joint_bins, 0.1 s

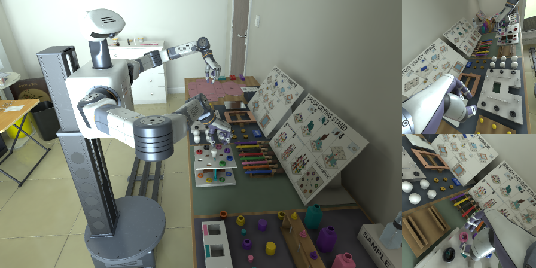R joints 101 52 -105 124 -119 60 -119, 507 -141 117, -1 -1 -100, 94 35 -1, 35, tips 15 22 124, 24 71 125, 7 71 125, -10 41 60, -22 40 55. L joints 78 73 -62 82 115 -82 -34, 526 407 200, -15 -14 -98, -67 74 0, 8, tips 15 -30 125, 16 -63 125, 6 -44 75, -10 -40 66, -22 -39 59. Torso joints 580. Base. Camera 370 -1020 680, 6 86 -51, 100 -7 -1

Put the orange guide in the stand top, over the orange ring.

133 138 130 129 136 129 119 89 128 128 128 128 128 128 128 128 128 128 128 128 128 129 128 128 128 128 128 128 128 128 23 128 128 128 128 128 128 128 128 128 128 128 128 128 128 128 128 128 128 128
